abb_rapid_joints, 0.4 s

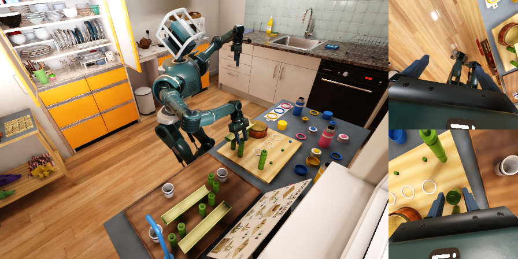R joints 89 45 -100 111 -116 84 -78, 485 -211 148, 32 -19 -93, -53 -85 -1, 43. L joints 146 80 -110 119 -63 115 -116, 302 359 388, 1 0 -100, 34 -94 1, 110. Torso joints 365. Base. Camera 596 -1062 896, -34 71 -62, 92 39 -6
T_ROB_R: MoveAbsJ [89.2,45.0,-100.2,111.2,-116.4,83.7,-78.0], vmax, fine, tool0;
T_ROB_R: g_MoveTo 43.3;
T_ROB_L: MoveAbsJ [146.0,79.9,-109.7,119.0,-63.1,115.5,-116.4], vmax, fine, tool0;
T_ROB_L: g_MoveTo 110.0;
Set_torso [365.3];
Set_base [0.0,0.0,0.0];

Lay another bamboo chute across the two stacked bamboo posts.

T_ROB_R: MoveAbsJ [96.1,49.9,-95.3,115.4,-108.4,91.7,-78.1], vmax, fine, tool0;
T_ROB_L: MoveAbsJ [146.0,79.9,-109.7,119.1,-63.1,115.4,-116.3], vmax, fine, tool0;
Set_base [-0.1,0.0,0.0];
